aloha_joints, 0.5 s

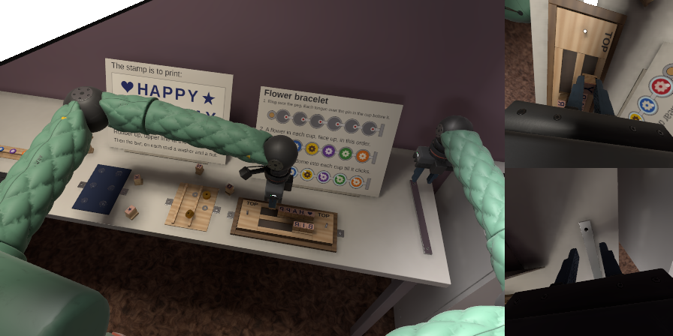R joints 98 65 -104 76 95 -84 4, 840 -667 866, 0 0 -100, 12 -99 0, 36. L joints 93 8 -93 101 -88 87 8, 627 -228 881, 0 1 -100, 100 7 0, 17. Torso joints 547. Camera 58 -281 1724, 62 13 -78, 24 -97 3
[1.615, 0.133, -1.616, 1.768, -1.543, 1.525, 0.135, 0.15, 1.716, 1.127, -1.808, 1.322, 1.653, -1.472, 0.061, 0.33, 0.547]

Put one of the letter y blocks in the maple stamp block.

[1.587, 0.126, -1.641, 1.763, -1.577, 1.499, 0.138, 0.00, 1.716, 1.127, -1.808, 1.321, 1.653, -1.472, 0.061, 0.33, 0.547]
